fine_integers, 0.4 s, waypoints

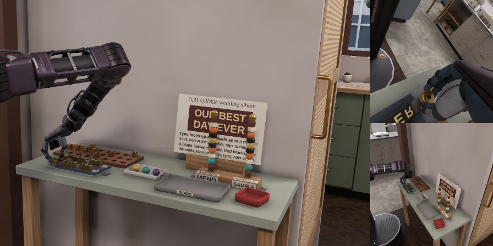R 392 -7 32, 0 -1 -100, -56 83 0, 16, tips 12 25 104, 20 54 105, 4 54 104, -9 36 47, -18 35 43. Base. Camera -551 -1042 462, 84 49 -21, 51 -86 5
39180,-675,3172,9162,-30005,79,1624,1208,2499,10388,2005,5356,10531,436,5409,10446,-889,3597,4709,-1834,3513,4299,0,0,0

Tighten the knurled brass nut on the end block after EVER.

39180,-675,3172,-199,-31419,-43,135,1517,4301,9787,1793,4197,10125,509,4440,10073,-858,3575,4708,-1749,3352,4348,4,-4,4
